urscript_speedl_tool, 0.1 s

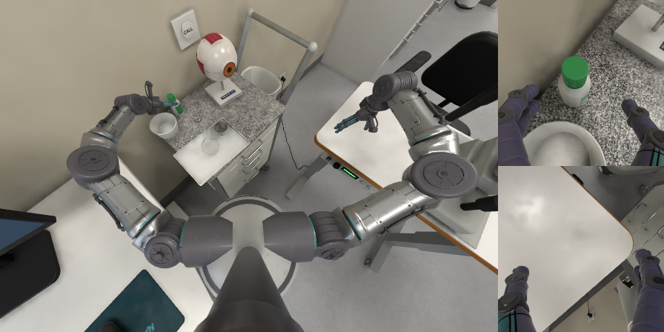R 343 471 317, 0 100 0, -100 0 -4, 83, tips 0 -50 96, 8 49 97, -8 49 97. L -326 519 474, 18 69 71, 97 0 -24, 67, tips 0 40 96, 8 -39 97, -8 -39 97. Camera 630, 0 93 36, 100 0 0

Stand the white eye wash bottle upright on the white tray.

speedl(in_tool([0.000, 0.000, 0.000, 0.00, 0.00, 0.00]), a=5) # right
rq_move(0) # right
set_thumb([0.000, 0.000, 0.000]) # right
set_index([0.000, 0.000, 0.000]) # right
set_middle([0.000, 0.000, 0.000]) # right
speedl(in_tool([0.012, -0.021, 0.014, 0.05, 0.01, -0.05]), a=5) # left
rq_move(47) # left
set_thumb([0.000, 0.000, 0.000]) # left
set_index([0.000, 0.000, 0.000]) # left
set_middle([0.000, 0.000, 0.000]) # left
